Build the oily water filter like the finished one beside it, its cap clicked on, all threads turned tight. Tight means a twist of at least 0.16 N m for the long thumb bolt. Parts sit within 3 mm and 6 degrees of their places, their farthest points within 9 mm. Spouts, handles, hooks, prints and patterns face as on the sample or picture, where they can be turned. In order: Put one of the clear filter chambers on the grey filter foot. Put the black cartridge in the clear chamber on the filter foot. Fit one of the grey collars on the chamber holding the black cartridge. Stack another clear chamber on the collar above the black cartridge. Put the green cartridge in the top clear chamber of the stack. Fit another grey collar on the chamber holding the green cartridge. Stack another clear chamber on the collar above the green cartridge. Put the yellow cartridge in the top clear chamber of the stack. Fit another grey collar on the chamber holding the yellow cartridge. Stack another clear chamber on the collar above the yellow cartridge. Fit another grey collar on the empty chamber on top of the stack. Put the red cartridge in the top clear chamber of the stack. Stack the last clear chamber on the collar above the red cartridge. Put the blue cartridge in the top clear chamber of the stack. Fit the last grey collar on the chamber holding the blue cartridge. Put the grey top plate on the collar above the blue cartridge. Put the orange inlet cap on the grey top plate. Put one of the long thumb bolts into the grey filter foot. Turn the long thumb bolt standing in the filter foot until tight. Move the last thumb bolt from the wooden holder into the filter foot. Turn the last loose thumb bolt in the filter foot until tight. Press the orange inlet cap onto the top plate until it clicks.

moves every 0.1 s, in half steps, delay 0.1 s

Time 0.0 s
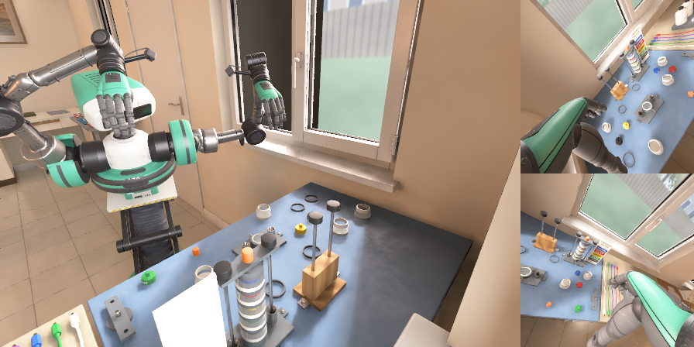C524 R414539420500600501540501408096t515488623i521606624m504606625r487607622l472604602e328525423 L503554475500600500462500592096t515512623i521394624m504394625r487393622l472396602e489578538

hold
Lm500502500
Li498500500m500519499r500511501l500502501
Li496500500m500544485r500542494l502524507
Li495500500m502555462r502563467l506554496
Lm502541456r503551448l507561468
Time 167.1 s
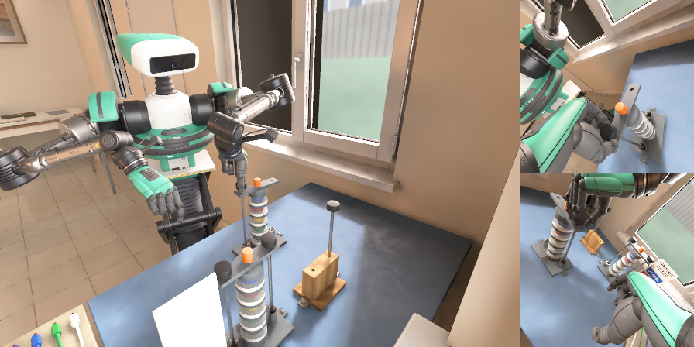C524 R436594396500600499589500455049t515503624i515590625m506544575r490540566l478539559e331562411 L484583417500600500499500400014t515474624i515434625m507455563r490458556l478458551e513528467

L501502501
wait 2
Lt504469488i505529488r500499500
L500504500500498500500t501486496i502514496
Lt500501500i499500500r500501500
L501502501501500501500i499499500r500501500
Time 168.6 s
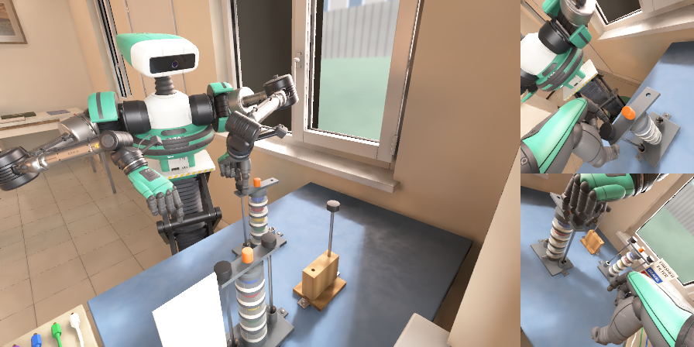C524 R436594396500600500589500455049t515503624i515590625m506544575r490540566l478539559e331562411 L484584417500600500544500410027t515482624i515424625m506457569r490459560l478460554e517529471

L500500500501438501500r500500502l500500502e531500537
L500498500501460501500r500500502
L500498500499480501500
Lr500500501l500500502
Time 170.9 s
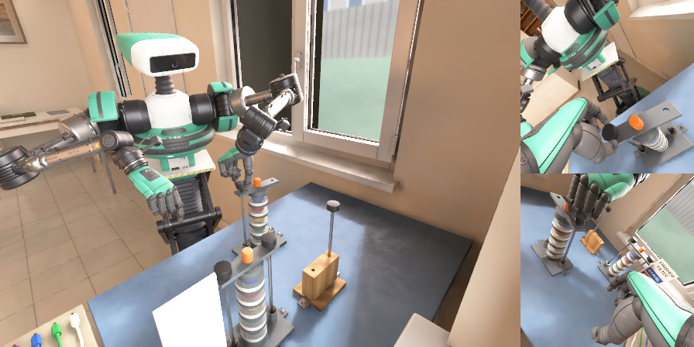C524 R436594396500600499589500455049t515503624i515590625m506544575r490540566l478539559e330562411 L484582418499600500563500422013t515474624i515434625m507457571r490460563l479460557e520528474

L499498501500540500500t502480494i503521493m500500497r500500497l501499498
Lt502482495i503520494m500500497r500500497l500499498
Lt502485496i503517495m500500497l500500498
L500500500m500500497r499499497l500500498
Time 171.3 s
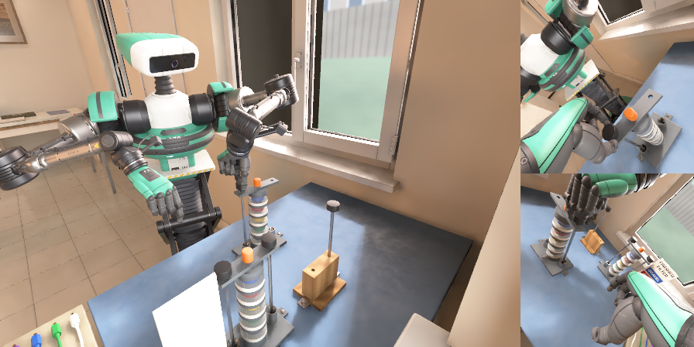C524 R436594396500600500589500455049t515503624i515590625m506544575r490540566l478539559e330562411 L483582417499600500537500407014t515474624i515434625m507457568r491460560l479460555e516528470

Lm500500497l500499498
Lm500499498
hold
Lm500499499r500498499l500499499
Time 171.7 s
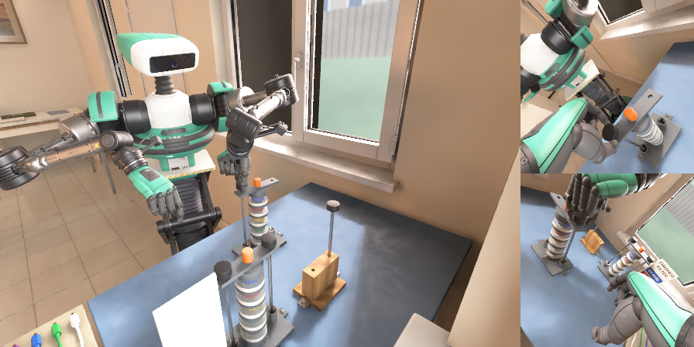C524 R436594396500600499589500455049t515503624i515590625m506544575r490540566l478539559e330562411 L483582417500600500538500407015t515475624i515434625m507456563r490459556l478459552e516528470

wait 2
Lt501492498i501509498
Lt499500500i500501500r500501500l500501501
Lt500501500i500499500
Lt500501500i500498500
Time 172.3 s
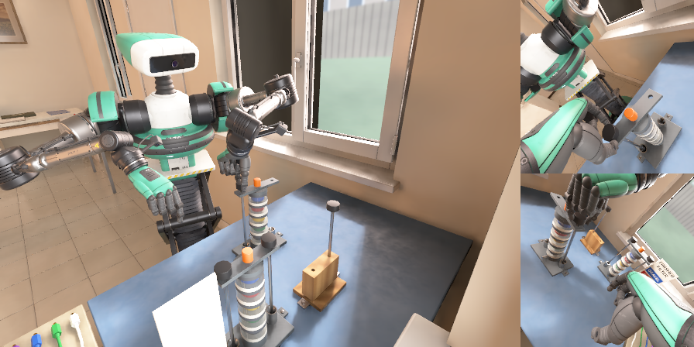C524 R436594396500600499589500455049t515503624i515590625m506544575r490540566l478539559e330562411 L483582417500600500538500407016t515476624i515433625m507455563r490458556l478458551e516528470

Lt500502500i500498500
L500500500500496500500t500502500i500498500
L500500500500478500500t500506500i500494500m500501505r500501502l501500502e508492512
L499498501500458500500t500504500m500501506r500501506l501503503
L501498501500440500500m499500507r500501505l501502505
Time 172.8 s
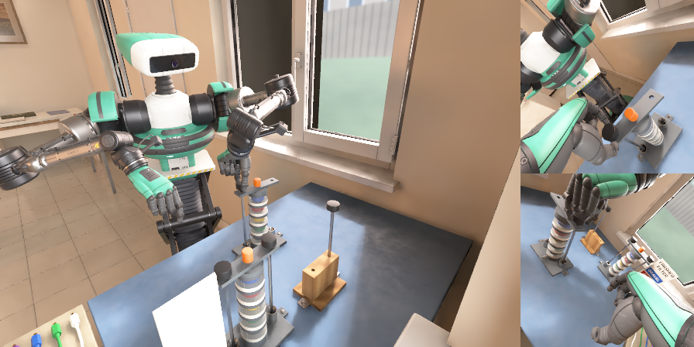C524 R436594396500600499589500455049t515503624i515590625m506544575r490540566l478539559e330562411 L483582417500600500543500410022t515479624i515429626m507456564r490459556l478459552e517528471

L501498501501434499500m499500506l500500503
L501498501500446500500m500500505r500500502l500500503e527500533
L500498500500464500500r500500502l500500503
L497498500500482500500m500500502r500500502
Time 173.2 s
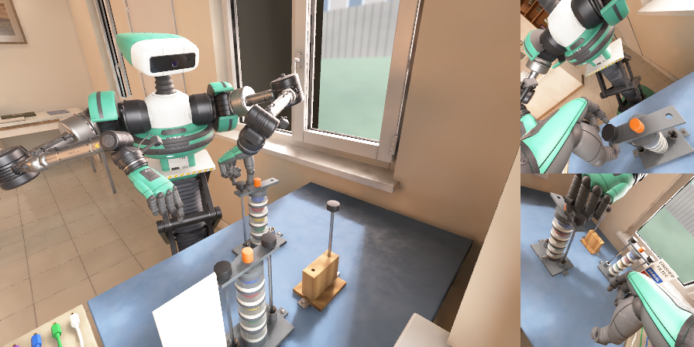C524 R436594396500600500589500455049t515503624i515590625m506544575r490540566l478539559e330562412 L484582418501600500576500435026t515482624i515425626m506456572r490460562l478460557e522528477

Lr500500502
L500500500r500500502l501500501
Lr500500502
hold
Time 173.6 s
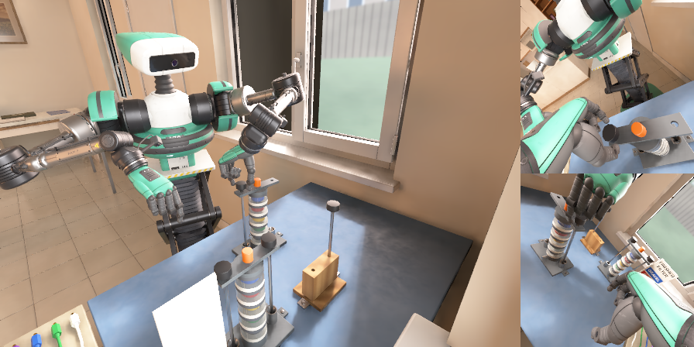C524 R436594396500600500589500455049t515503624i515590625m506544575r490540566l478539559e330562412 L483582418501600500581500441026t515482624i515425626m506457574r490460564l478461559e523528479

hold
hold
L503498500500494500500
L503498500500490500500t500498500i500503500
L503498500499490501500t500492500i500509500
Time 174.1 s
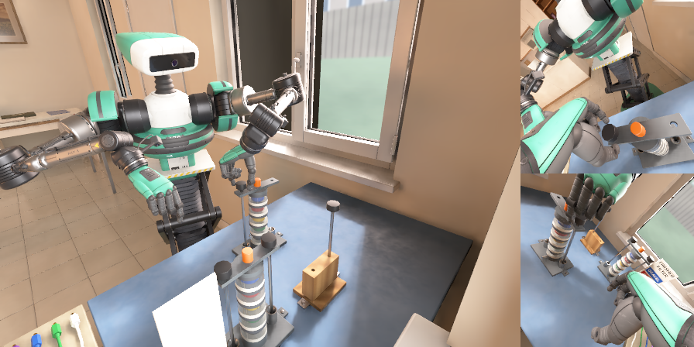C524 R436594396500600499589500455049t515503624i515590625m506544575r490540566l478539559e330562412 L484582418501600500582500443026t515482624i515425626m506457574r490460566l479461560e523528479

Lt500488500i500513500
Lt500489500i500506500
Lt500501500
Lt501489497i502515495m500500499r500500499l500500499
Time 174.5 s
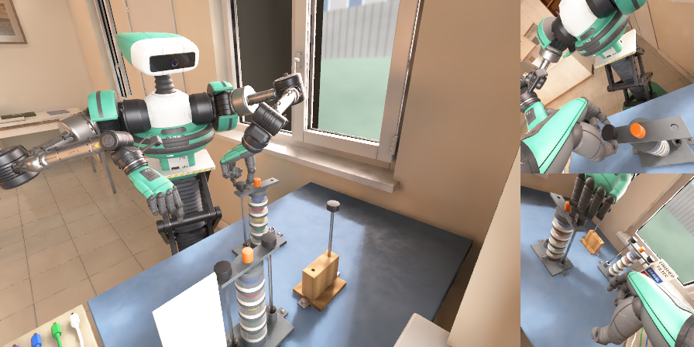C524 R436594396500600499589500455049t515503624i515590625m506544575r490540566l478539559e330562412 L484582418500600500584500446015t515474625i515431626m506456574r490460566l479461560e524528480

L500500500500504500500t503477492i505529489m500500497r500500497l500500497
L500500500500526500500t504466486i506534484e487498479
L499500501500550500500i505533485m500500497r500500497
L499500501500564500500t504466487i504534485m500500497r500500497l501499498e468496456
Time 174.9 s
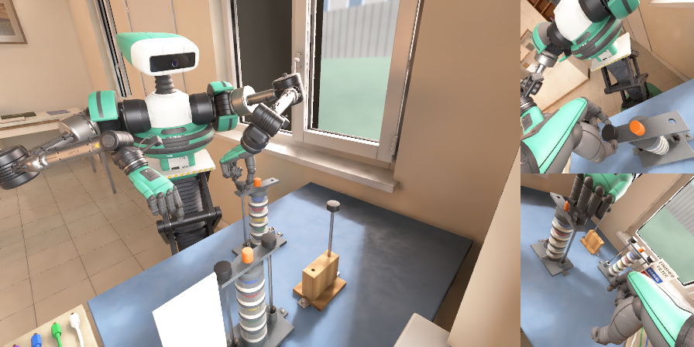C524 R436594396500600499589500455049t515503624i515590625m506544575r490540566l478539559e330562412 L484582417500600499580500440013t515474624i518434625m506456571r490460563l479461557e523528479

L499500501500562500500m500500497l501499498
L500500500500540500500t505467487m500500497r500500497l501499498
Li506533485m500500497l500500498
Lm500500497r500499497l500500498
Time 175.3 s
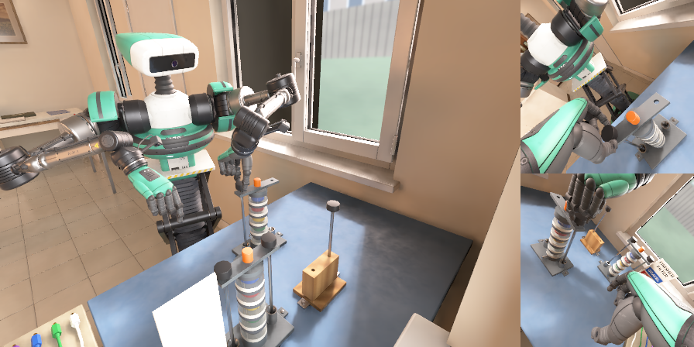C524 R436594396500600499589500455049t515503624i515590625m506544575r490540566l478539559e330562411 L484582418499600500550500413013t515474624i515435625m506456568r490460560l479460555e518528472

hold
Lt504468487i506532485m500500497l500499498
hold
Lm500499498r499499499
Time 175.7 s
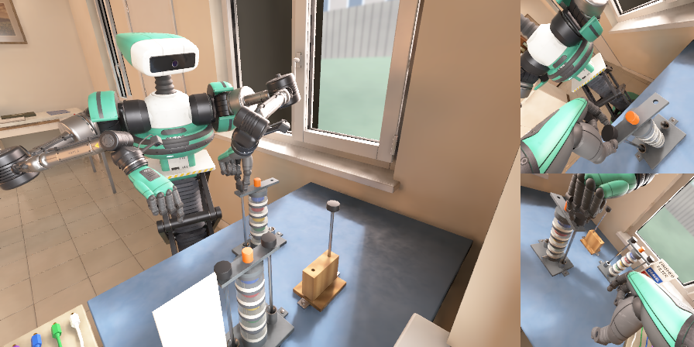C524 R436594396500600499589500455049t515503624i515590625m506544575r490540566l478539559e330562411 L484582418500600500550500414013t515474624i515435625m506456564r491459557l479459552e518528472

hold
Lt503467487i506533485l500499499
Lr500499499
Lt503474491i505526490
Lt501491498i500509498l500501500
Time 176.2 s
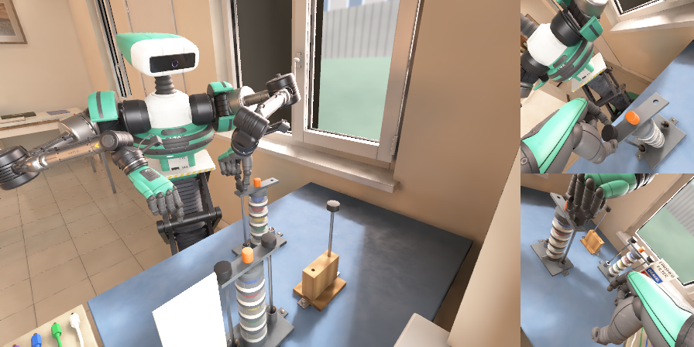C524 R436594396500600499589500455049t515503624i515590625m506544575r490540566l478539559e330562411 L484582418500600500550500414014t515474624i516435625m506455563r490458556l478458551e518528472

Lt501501500i498500500r500501501l500501501
Lt501502500i496499500
Lt501502500i499499500
Lt500502500i499498500
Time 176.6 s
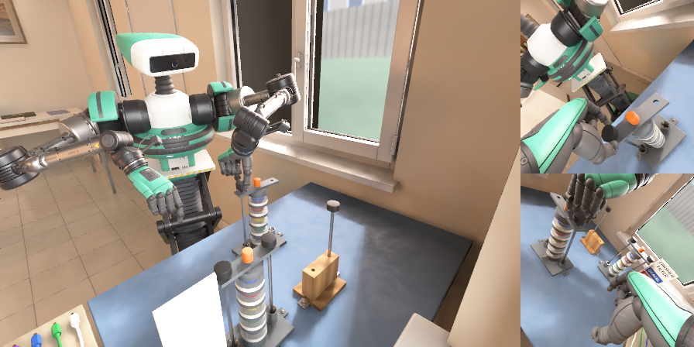C524 R436594396500600499589500455049t515503624i515590625m506544575r490540566l478539559e330562411 L484582418500600500550500414018t515476624i516433626m506455563r490459557l478459552e518528472

L500500500500496500500t500505500i499495499m500500502r500500501l501500501
L500500500500476500500t500506500i499492499m500501506r500500503l501501504
L500498500501454499500t500504500r500501504e520496525
L501498501501430499500i500497500m500500506l500501502
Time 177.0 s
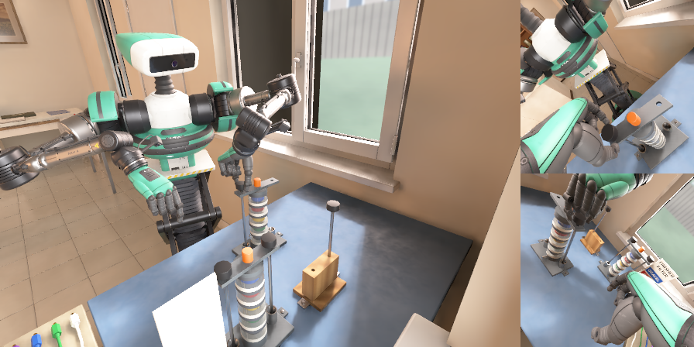C524 R436594396500600500589500455049t515503624i515590625m506544575r490540566l478539559e330562411 L484582417500600500560500420025t515482624i514426625m506456566r490459559l478460554e519528473

L500498500500414500500m500500506r500501505l500500502e538494560
L501498501500404500500
L501496501500404500500m500500503r500500504
L500498503500404500500t500499500l500500502e537494583
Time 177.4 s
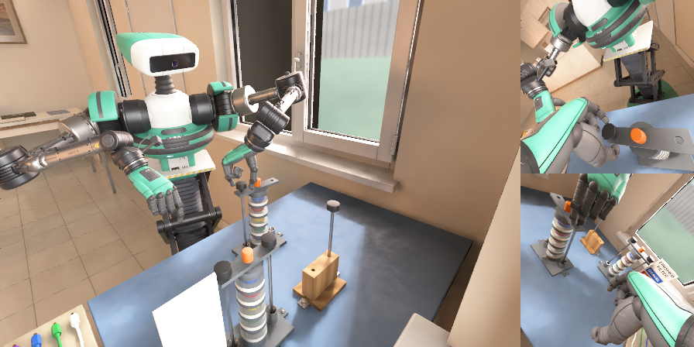C524 R436594396500600500589500455049t515503624i515590625m506544575r490540566l478539559e330562412 L484582417501600500592499460027t515482624i515425625m506456573r490460564l478460557e526527483

L500498500499404501500m500500501
L500498500499404501500e523488582
L499498501500404503500
L499496501500406503500e515498573
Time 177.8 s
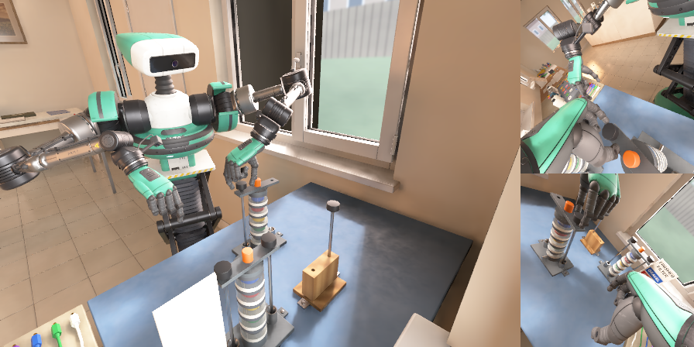C524 R436594396500600500589500455049t515503624i515590625m506544575r490540566l478539559e330562411 L484582418501600500593499536026t515482624i515425625m506457574r490460566l478460558e532526500

L497496500500406500500l501501501
L496498501500410500500
L496498501501414501500
L496498501501416501500e497486511
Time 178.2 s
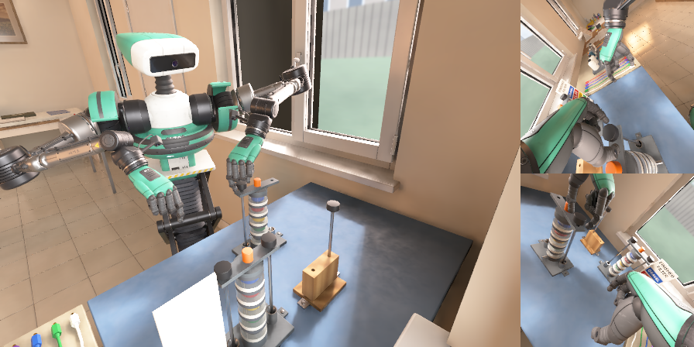C524 R436594396500600499589500455049t515503624i515590625m506544575r490540566l478539559e330562411 L484582418500600500552500586026t515482624i515425625m506457574r490460566l479461559e534524512

L499500501503416500500e500502494
L500500500503412500500e497498476
L501502499501406499500
L500500497501404499500
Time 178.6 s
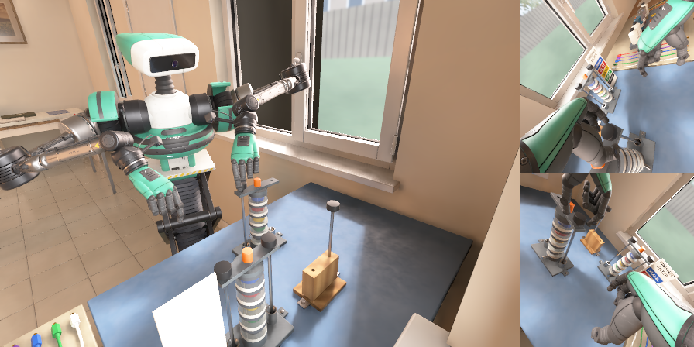C524 R436594396500600499589500455049t515503624i515590625m506544575r490540566l478539559e330562411 L484582418500600501493499600026t515482624i515425625m506457574r490460566l479461559e533522512

L499500499501402499500
L499500499503404500500e453450418
L500500500503410500500
L501500499503424497500
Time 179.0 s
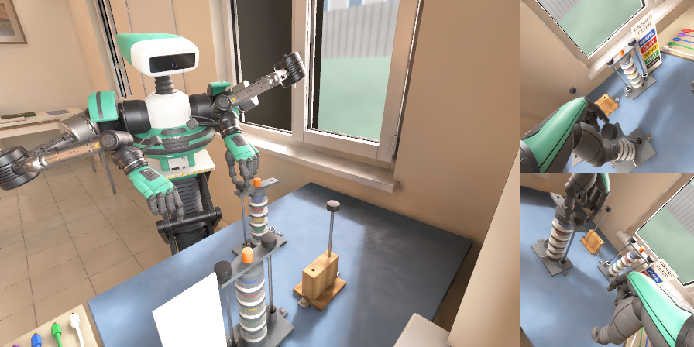C524 R436594396500600499589500455049t515503624i515590625m506544575r490540566l478539559e331562411 L484582418499600500438500578026t515482624i515425625m506457574r490460566l479461559e527514498

L500502500503446497500
L500500500501468499500
hold
hold
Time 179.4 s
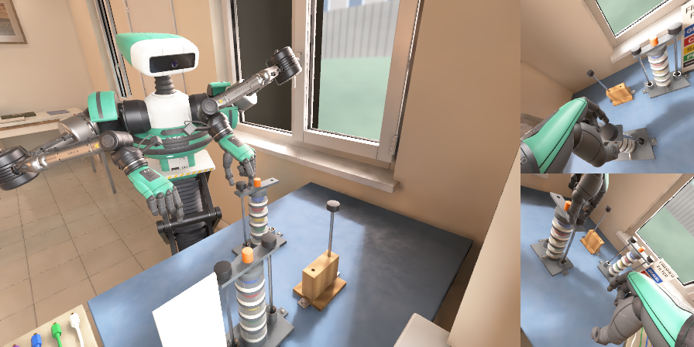C524 R436594396500600499589500455049t515503624i515590625m506544575r490540566l478539559e331562411 L484582417500600500411500546026t515482624i515425625m506457574r490460566l479461559e520510488

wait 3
L500500500
hold
hold
L500500500500488500500
L501500499500478500500
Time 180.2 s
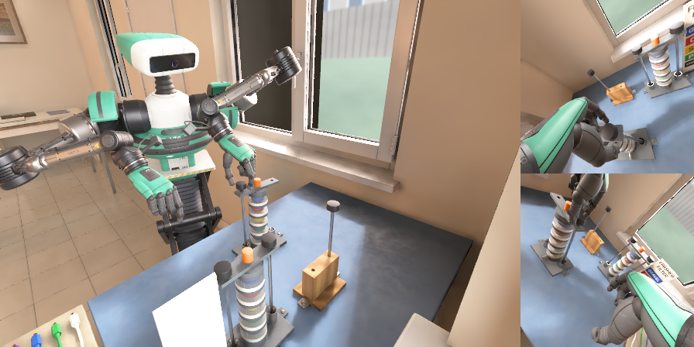C524 R436594396500600499589500455049t515503624i515590625m506544575r490540566l478539559e330562411 L484582418500600500411500546026t515482624i515425625m506457574r490460566l479461559e520510487

L501500499500478500500e485494484
L501500499500482500500t500498500i500502500
Lt500492500i500508500
L500500500501496501500t500489500i500512500
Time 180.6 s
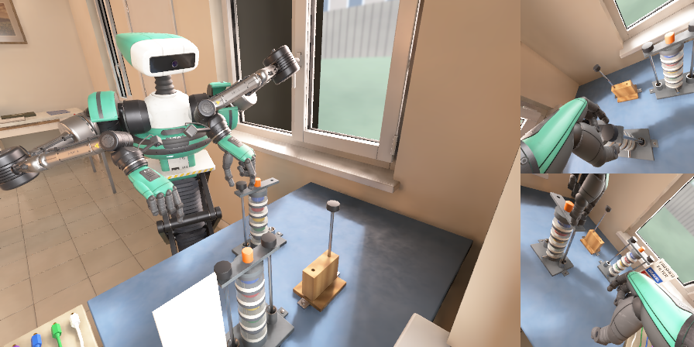C524 R436594396500600500589500455049t515503624i515590625m506544575r490540566l478539559e330562411 L484582417500600500406500533025t515481624i515425625m506457574r490460566l479461559e517509484

Lt500489500i501511500
Lt500499499i501503499
Lt501493498i502508497m500500498r500500498l500500498
L500500500500504500500t501486496i502514495m500500497r500500497
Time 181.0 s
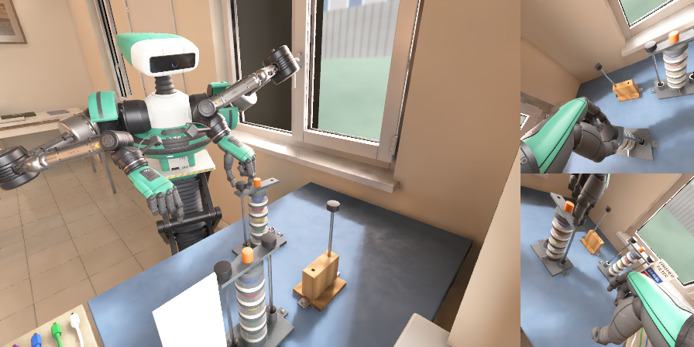C524 R436594396500600499589500455049t515503624i515590625m506544575r490540566l478539559e330562411 L484582417500600500405499531016t515475625i515432626m506456574r490460566l479461559e517509484

L500498500499526499500t502484496i502514496m500500497l501500497
L501498501499556499500t502483496i502515496m500500497r500500497e529506544
L500498503499586501500m500500497r500500497l501499498
L500498503499604501500m500500497l500500498e560536591
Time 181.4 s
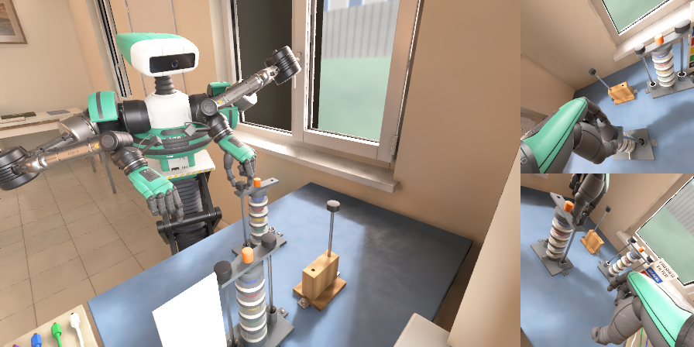C524 R436594396500600500589500455049t515503624i515590625m506544575r490540566l478539559e330562411 L484582417500600500413500548015t515474624i516433625m506456571r490460563l479461556e520510488

L500496503496612501500m500500497r500500497l500500498
L500496503496614501500e548558592
L500498500496606501500m500500497r500499497l500499498
L501498499496598501500
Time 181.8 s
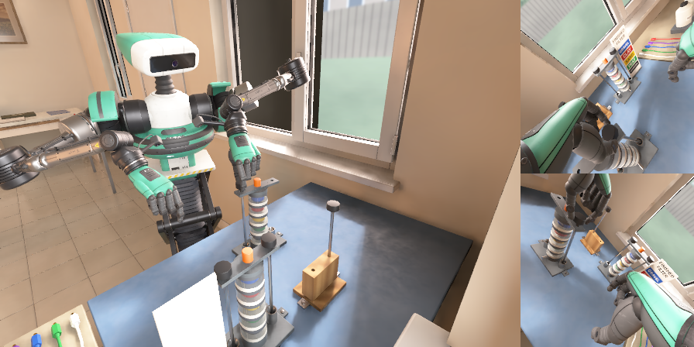C524 R436594396500600499589500455049t515503624i515590625m506544575r490540566l478539559e330562411 L484582418500600501471499596014t515474624i516433625m507456567r490460559l479461554e531519506

L501496499497592500500m500500497l500499498
L503498500497590500500m500499498r499499498
L504498499499592501500e510546491
L504500499499596501500e510558469
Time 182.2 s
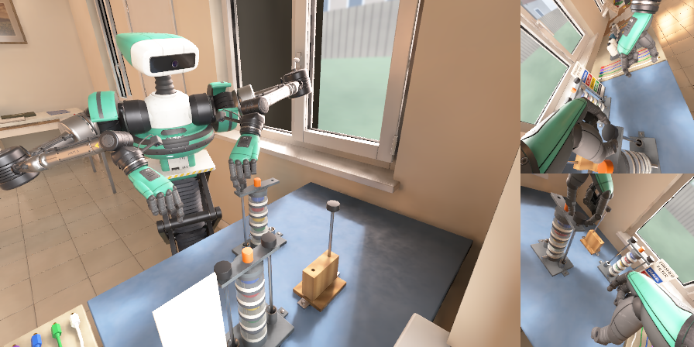C524 R436594396500600499589500455049t515503624i515590625m506544575r490540566l478539559e330562411 L484582417501600500538499593014t515474624i516433625m507456564r490459557l479459552e535527513

L503502500501602501500m500499499r500498499l500499499
L501502499501608501500
L499500499499612501500e483508418
L497500500499600501500
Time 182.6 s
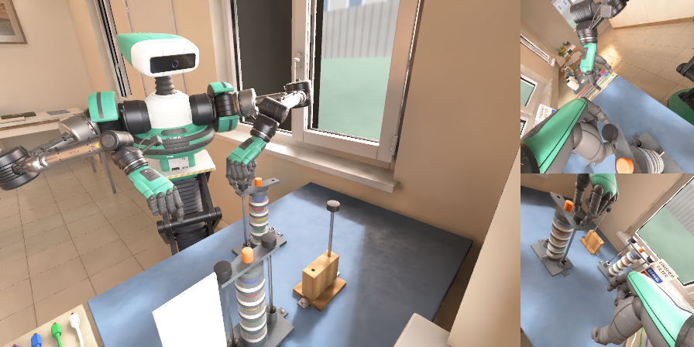C524 R436594396500600499589500455049t515503624i515590625m506544575r490540566l478539559e331562411 L485582417501600501590499544015t515474624i516433625m507455563r490457556l478459551e535536504

L499498501499582501500
L500498500500550500500
L500498500500520500500
hold
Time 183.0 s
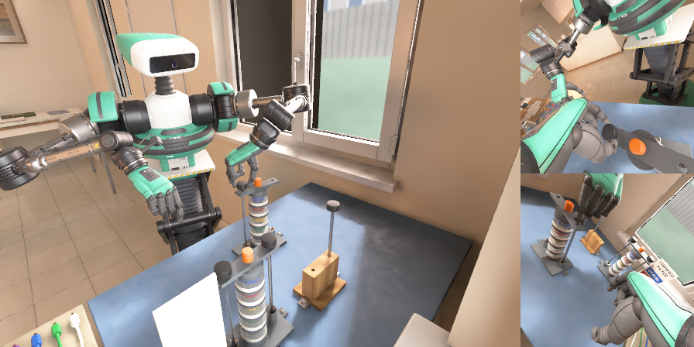C524 R436594396500600499589500455049t515503624i515590625m506544575r490540566l478539559e331562411 L484582417500600500599500488015t515473624i516432625m507455563r490457556l478458551e531537490

hold
hold
Lt502487497i501514497
Lt501495499i500506499
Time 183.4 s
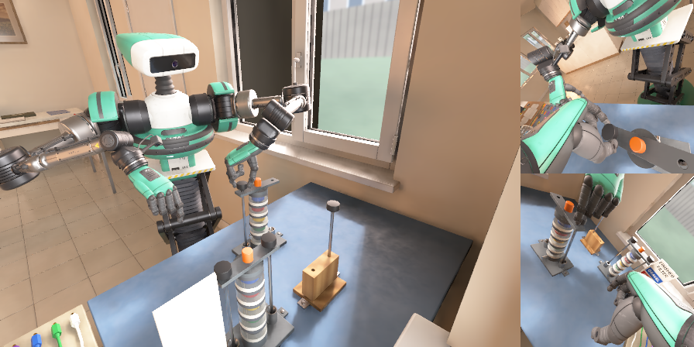C524 R436594396500600499589500455049t515503624i515590625m506544575r490540566l478539559e331562411 L484582417500600500599500486015t515473624i516432625m507455563r490457556l478458551e531537490

Lt500501500i501500500
Li501499500
Lt500502500i501499500
L500500500500496500500t500502500i500498500
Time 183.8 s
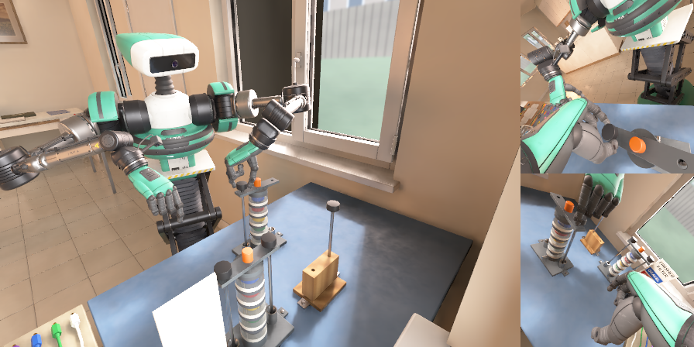C524 R436594396500600499589500455049t515503624i515590625m506544575r490540566l478539559e330562411 L484582417500600500599500486017t515475624i516430626m507455563r490457556l478458551e531537490

L500500500500480500500t500505500i500496500m500500501
L501500501500462500500t500506500i499495499m500501505r500501502l500501501e512492535
L500498503500444500500m500501506r500502506l501502505
L500498503500438500500i499498500m500500506r500502504l500502504
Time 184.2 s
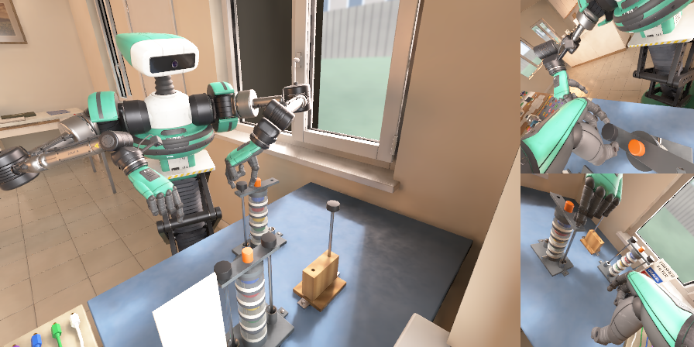C524 R436594396500600500589500455049t515503624i515590625m506544575r490540566l478539559e330562411 L484582417500600500600500500023t515479624i516426626m507455564r490457556l478459551e532537493

L499498501501448501500m500500506r500503504l501502504
L499498499500466500500m500501505r500501505l501501505
L499498499500484500500m500501504l501500504
hold
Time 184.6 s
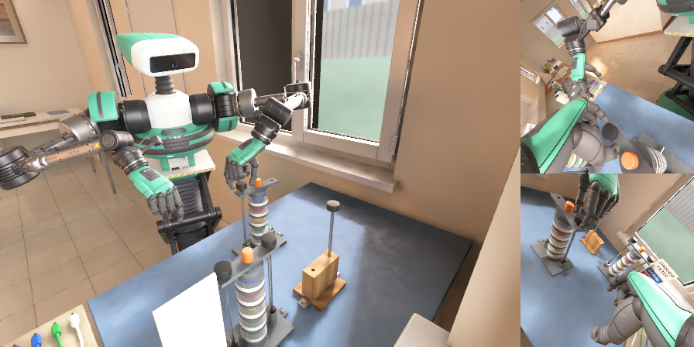C524 R436594396500600499589500455049t515503624i515590625m506544575r490540566l478539559e330562411 L484582417500600500594500535026t515481624i515424626m507456572r490461562l479462557e535536502

Lr500500502
Lr500500501
hold
hold
L500500500
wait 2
L499500501500494500500
L499500501500488500500
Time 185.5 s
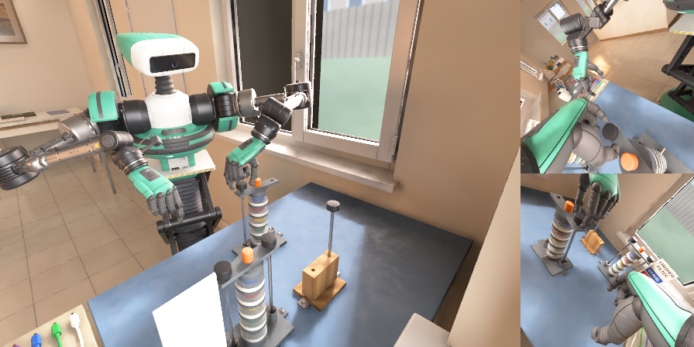C524 R436594396500600499589500455049t515503624i515590625m506544575r490540566l478539559e330562411 L484582417500600500593500537026t515481624i515424626m507456574r490460566l479461559e535536502

L499500501500486500500
L499500501500488500500t500498500i500503500
Lt500492500i500509500
L500498500500496500500t500489500i500513500
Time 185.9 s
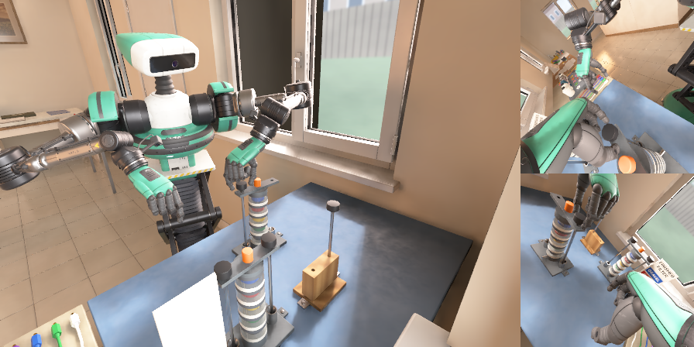C524 R436594396500600499589500455049t515503624i515590625m506544575r490540566l478539559e330562411 L484582417500600500589500545026t515481624i515425626m507456574r490460566l479461559e535536504

Lt500489500i500508500
L500500500500500500500t500499500i501504499
Lt501487496i503516495m500500498r500499498l500500499
L500500500500504500500t503475491i505528489m500500497r500500497l500500497
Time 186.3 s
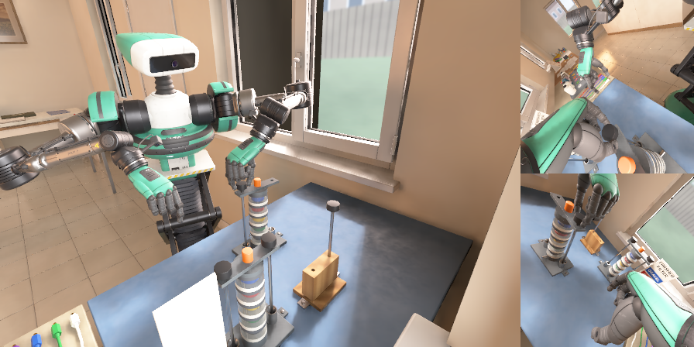C524 R436594396500600499589500455049t515503624i515590625m506544575r490540566l478539559e330562411 L484582417500600500588500547016t515474625i515431626m507456574r490460566l479461559e536536504

L500500500500526500500t504467487i506533485m500500497r500500497e497496484
L501500501500550500500m500500497r500500497l501499497
L500500500499562499500t503467487i505534485m500500497r500500497l501499498
L500500500500562500500m500500497r500500497l501499498
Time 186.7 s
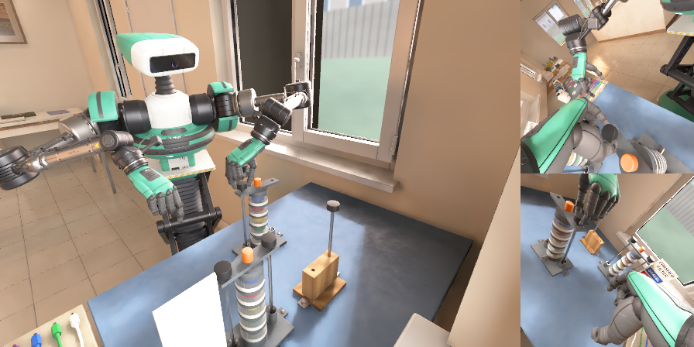C524 R436594396500600499589500455049t515503624i515590625m506544575r490540566l478539559e330562411 L484582417500600500595500530013t515473624i515434625m507456571r490460562l479461556e535536501

L500500500500540500500m500500497r500500497l500500498
hold
L500500500500502500500m500500497r500499497l500500498
hold
